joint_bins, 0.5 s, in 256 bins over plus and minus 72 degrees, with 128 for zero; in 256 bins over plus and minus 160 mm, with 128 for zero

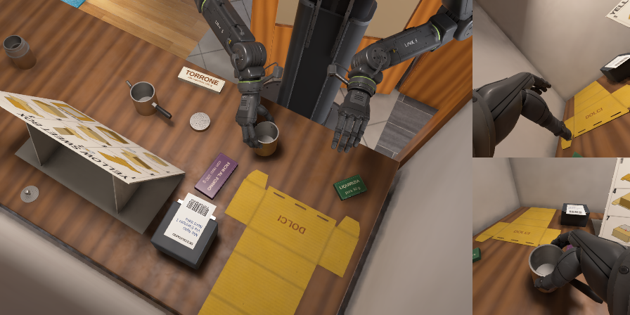R joints 3 31 -50 114 -4 -44 87, 394 -11 854, 9 64 -77, 99 -14 0, 59, tips 12 2 105, 20 74 105, 5 74 105, -8 33 49, -18 33 44. L joints -31 22 -26 133 -65 -42 70, 380 156 951, 68 6 -73, -73 -7 -68, 81, tips 13 10 103, 18 -89 104, 3 -89 105, -11 -90 102, -24 -88 86. Torso joints 817. Base. Camera 867 113 1758, -38 -16 -91, -44 90 3

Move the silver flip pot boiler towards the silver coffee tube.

107 163 146 144 130 145 144 140 128 128 128 128 128 128 128 128 128 128 129 127 128 129 127 128 128 128 128 128 128 128 255 128 128 128 128 128 128 128 128 128 128 128 128 128 128 128 128 128 128 128
